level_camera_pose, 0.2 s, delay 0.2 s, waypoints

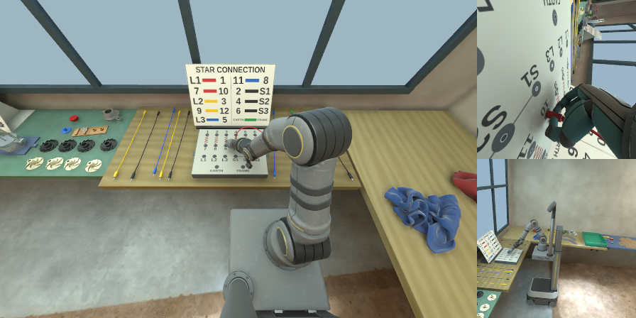R -14 613 485, 18 72 67, -96 0 27, 3, tips 13 27 90, 15 47 94, 6 38 53. Base. Head 0 57. Camera 663, 0 84 54, 100 0 0
R497653371518572567404500527003t500500500i500500500m500500500 B500500500 E500500

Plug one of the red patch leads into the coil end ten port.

R497653371519572567404500527005t500497499 B500499500 E499500
